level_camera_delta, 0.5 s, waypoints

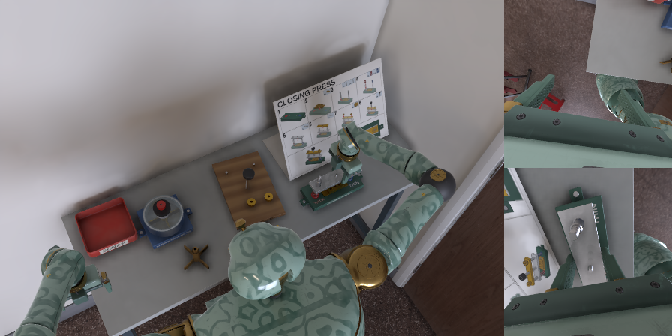R 338 1471 902, 0 100 -1, 48 0 -88, 43. L -381 1328 436, 0 100 0, 91 0 42, 110. Base. Camera 1559, 3 85 53, 100 -3 0

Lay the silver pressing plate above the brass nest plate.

R500510500500500500490 L500500500500500500500 B500500500
